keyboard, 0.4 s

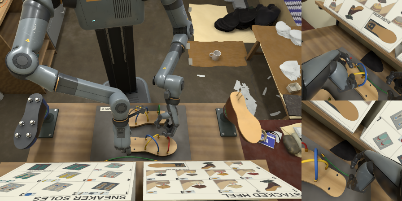R -78 890 273, 4 100 4, -3 4 -100, 6, tips 17 30 108, 25 63 109, 6 43 75, -13 40 66. L 65 876 333, -67 59 -45, -71 -34 62, 7, tips 17 -30 108, 25 -63 109, 6 -44 75, -13 -41 66. Base. Camera 998, 2 87 49, 100 -3 0

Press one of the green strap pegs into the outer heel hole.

R> a83 f42 s20 k3 e1 j7 L> a43 r36 s40 i3 e13 l5 B 0 0 -0.1
